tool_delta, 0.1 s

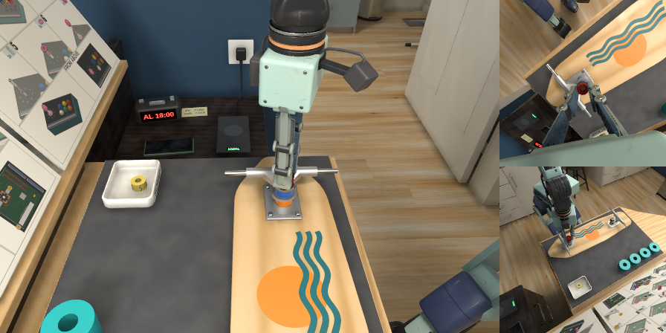R 53 359 428, 0 100 0, -31 0 -95, 23. Base. Camera 466, 0 64 77, 100 0 0

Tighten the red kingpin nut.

R500500501500500552494
